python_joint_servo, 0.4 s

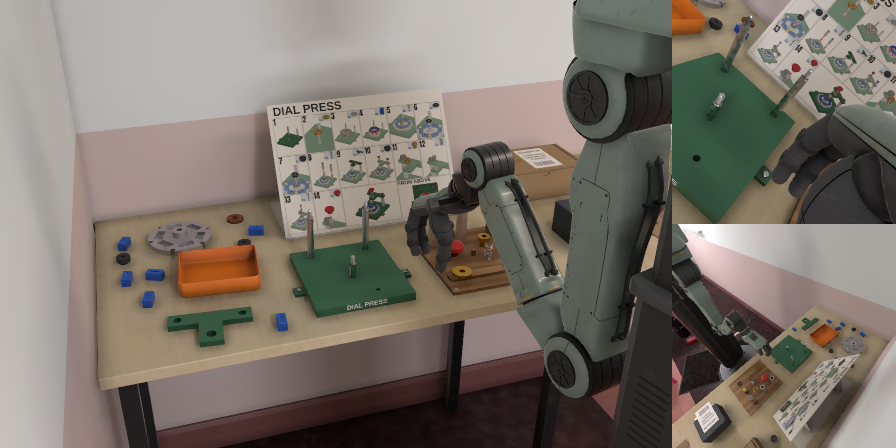R joints 5 -7 143 0 -98 1, 477 -14 869, 0 1 -100, 99 -11 0, 52, tips 20 21 149, 31 92 150, 8 91 150, -13 48 80. Torso joints 578. Base. Camera -472 768 1588, 76 -46 -47, -52 -85 -1
arm.servo_j([0.085, -0.123, 2.489, -0.006, -1.704, 0.021])
arm.gripper.move(0.052)
arm.move_thumb(0.020, 0.021, 0.149)
arm.move_index(0.031, 0.092, 0.150)
arm.move_middle(0.008, 0.091, 0.150)
arm.move_ring(-0.013, 0.048, 0.080)
torso.move(0.578)
base.move(0.000, 0.000, 0.000)

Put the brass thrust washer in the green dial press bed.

arm.servo_j([0.330, -0.083, 2.442, 0.128, -1.704, -0.139])
arm.move_index(0.031, 0.091, 0.150)
